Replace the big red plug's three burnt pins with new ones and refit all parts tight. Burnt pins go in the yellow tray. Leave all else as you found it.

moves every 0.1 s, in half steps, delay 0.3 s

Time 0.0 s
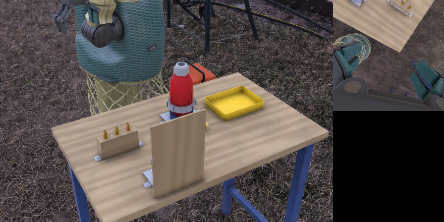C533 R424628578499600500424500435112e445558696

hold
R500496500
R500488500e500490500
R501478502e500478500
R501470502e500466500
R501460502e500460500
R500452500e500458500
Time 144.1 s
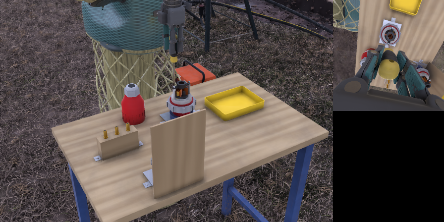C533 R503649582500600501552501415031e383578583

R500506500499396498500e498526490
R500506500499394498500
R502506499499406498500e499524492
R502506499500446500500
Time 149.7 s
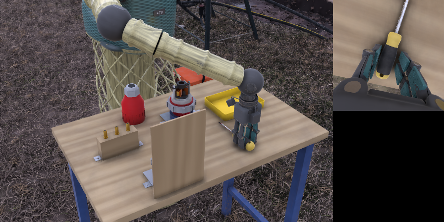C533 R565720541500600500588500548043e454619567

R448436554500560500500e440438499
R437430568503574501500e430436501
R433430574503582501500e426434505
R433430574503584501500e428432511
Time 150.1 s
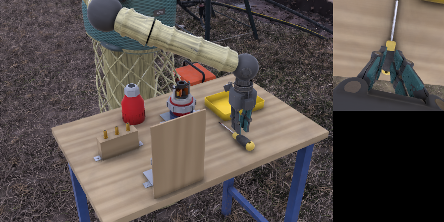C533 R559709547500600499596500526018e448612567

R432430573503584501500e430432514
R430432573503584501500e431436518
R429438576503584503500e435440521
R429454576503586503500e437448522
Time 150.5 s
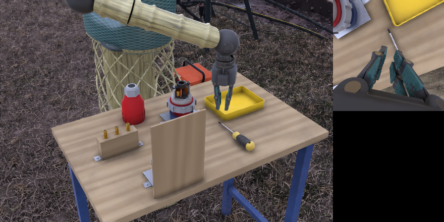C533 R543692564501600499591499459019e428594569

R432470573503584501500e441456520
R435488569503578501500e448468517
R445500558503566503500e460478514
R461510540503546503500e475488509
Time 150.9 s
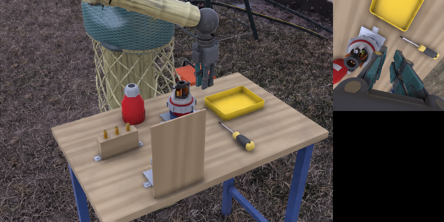C533 R527682580501600499549499413019e414582574

R479514522501526502500e488496503
R492516510501512502500
R497516503
hold
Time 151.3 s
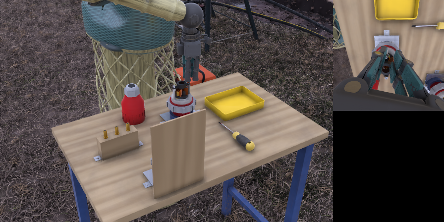C533 R518683590500600499515499401019e408579576

hold
R503500501500502500500
R504496500500508500500
R514496498502524499500
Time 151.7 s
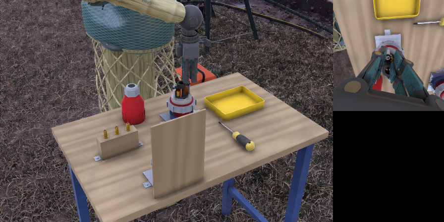C533 R518684590499600500513500401019e408579576

R522496495502538499500e520492500
R522500495500540500500e524494500
R518504496500534500500e520494500
R510508498500520500500e513500499
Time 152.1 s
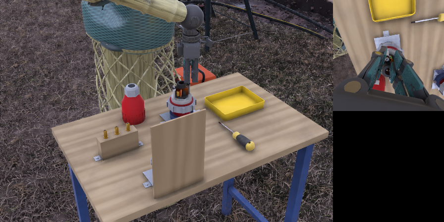C533 R520684589500600500496500400019e411578576

R503512501
hold
R500504500500500500489
hold
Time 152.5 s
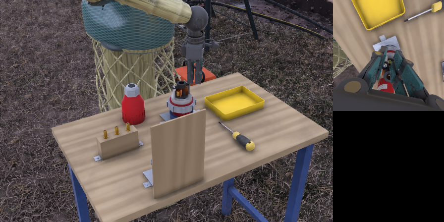C533 R523686589500600500480500402019e414578576

hold
hold
hold
R500500500500500500497
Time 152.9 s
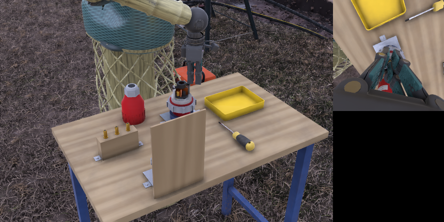C533 R523686589500600500480500402008e414578575

hold
hold
R501500502498488501500
R500500504498472501500
R500498509500452500500e496512495
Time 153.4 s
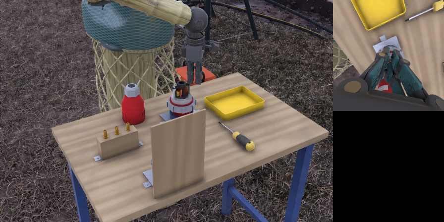C533 R523686589500600501480501402008e414578575

R499498512500434500500e492518493
R498498514499424498500e493516494
R496500515499420498500e491516495
R493500514500418500500e489516496
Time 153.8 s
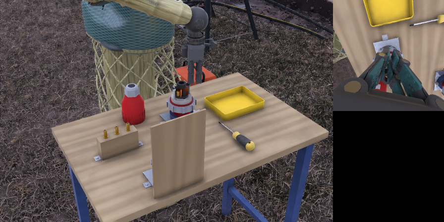C533 R523686590499600500506500400008e414579575

R491500513500418500500e489516496
R490500511500422500500e487514495
R489498509500428500500e485514496
R491500509500446500500e490512498
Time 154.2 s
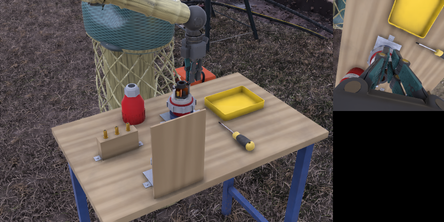C533 R521686594500600500568500427008e412583574

R494500505500464500500e493506499
R497498503500482500500e496502500
R499496503
R500496500
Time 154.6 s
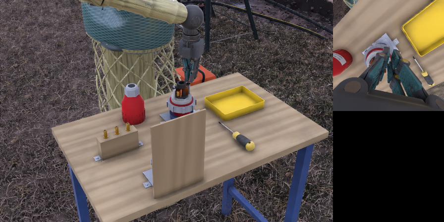C533 R520686595500600500592500461008e409585573

hold
hold
hold
R501490502
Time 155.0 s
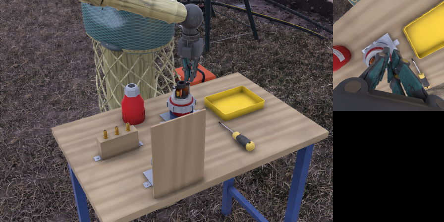C533 R519685595500600500593500464008e409585573

R499478503500502500500
R499466507500508500500
R498464514500518500500
R491474533500542500500e493478510
R483490549501566502500e498478510
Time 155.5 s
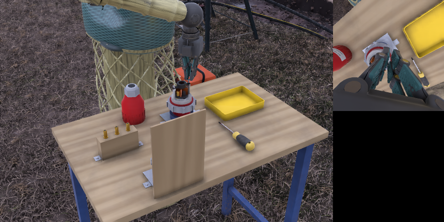C533 R519682595500600500593500462008e408583574

R481508559501578502500e504478509
R480524562501582502500e514480507
R479554560501582502500e532472507
R482582557500580500500e568440520
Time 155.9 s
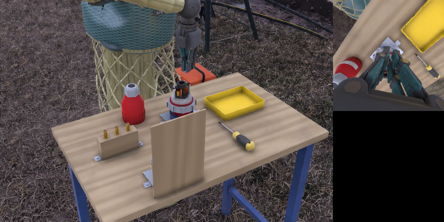C533 R517678602500600500577500437008e407579576

R483600549500570500500e586452516
R486604542500558500500e580498497
R488600527503538501500e562536481
R493588510502518499500e549548478
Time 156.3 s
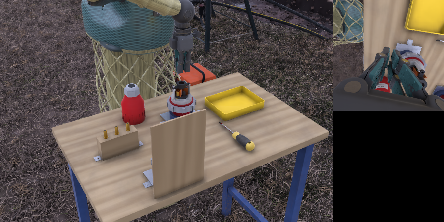C533 R512692616500600499521499402008e421569579

R497574503e537546481
R502562504e529542482
R501544502
R500526500
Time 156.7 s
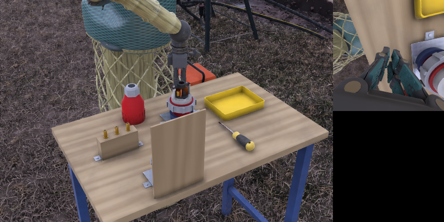C533 R510711621500600500497500400008e430575576

R500514500
hold
hold
R500500500
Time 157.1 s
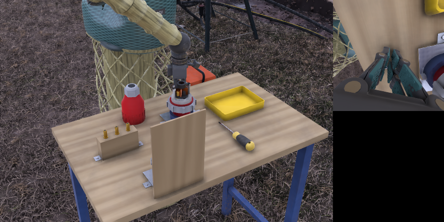C533 R510722621500600500497500400008e436582573

R500498500500500500512
hold
hold
hold
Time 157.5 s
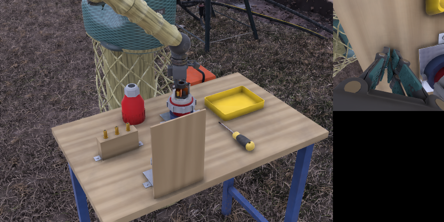C533 R510722621500600500497500400008e436582573

R500496500
R501484502
R501466502
R501438502e467460515
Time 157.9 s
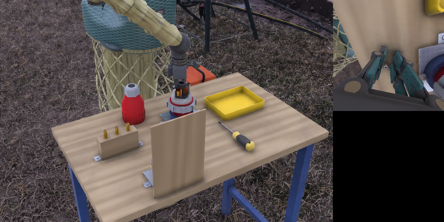C533 R510722621500600500497500400020e436582574

R499416498e450452520
R497408488500502500500e440448523
R492410477500504500504e432452524
R488406459500506500500e416460527
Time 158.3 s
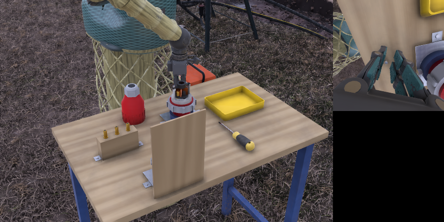C533 R510712621500600500497500400020e429574577

R482406440501508502500e404470526
R476420419501510502500e402486522
R472444400500512500500e411502516
R469472393500514500500e425518508
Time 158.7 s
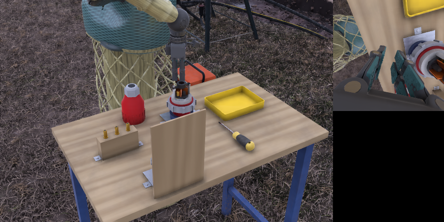C533 R509694616500600500494500400024e416566581

R470492395501514502500e444522501
R476502419499510503500e464520499
R485504448498508501500
R494504476
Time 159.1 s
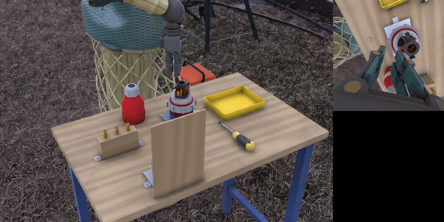C533 R503681596501600500486500401024e396566585

hold
hold
R498510501498500501494
R496520500
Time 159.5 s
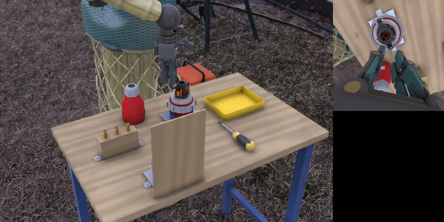C533 R499681583500600501480501402024e391570584

R498522501
R500518500
R500512500
hold
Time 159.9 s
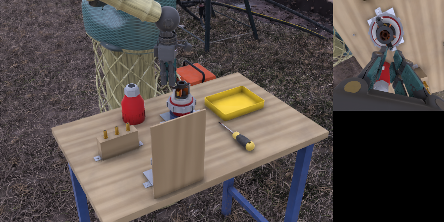C533 R498683583500600500480500402018e391570584

hold
R501500502500500500489
hold
hold
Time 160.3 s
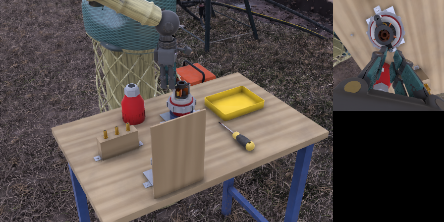C533 R498686583500600500480500402018e392571583

hold
hold
hold
R501498497500488500500
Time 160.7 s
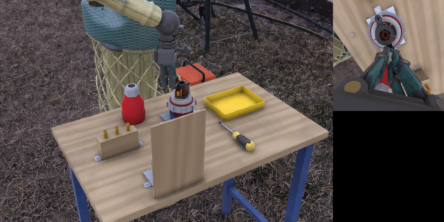C533 R498686583500600500480500402008e392571583

R500498496500474500500
R500498491500454500500e489518494
R501498488499434498500e488524492
R503498488499424498500e490522492
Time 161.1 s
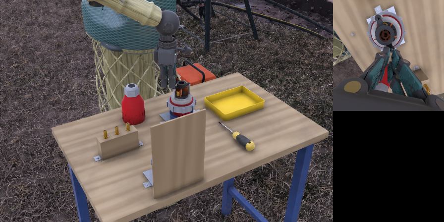C533 R498686583500600500483500401008e392571583

R506500489497420499500e494520492
R508500490497418499500e499520492
R508498490500418500500e499518492
R509498491500422500500e501516493
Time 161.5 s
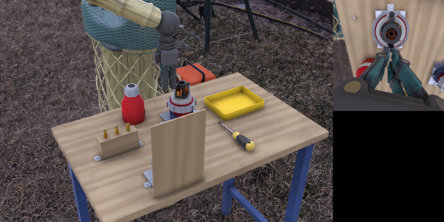C533 R498686581500600500535500406008e390576581

R511500495500428500500e501514493
R509500496499446498500e502510495
R506498499499466498500e501506497
R503496501500482500500
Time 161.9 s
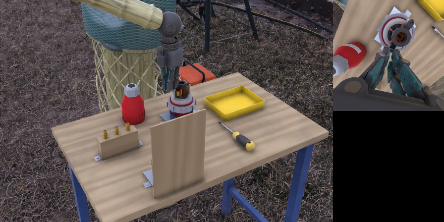C533 R500686578499600500582500443008e390580580

hold
hold
R501498502
hold
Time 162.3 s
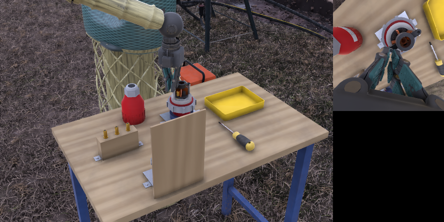C533 R501686578500600500593500463008e390580579

hold
R500492500
R500480500
R500470504500504500500
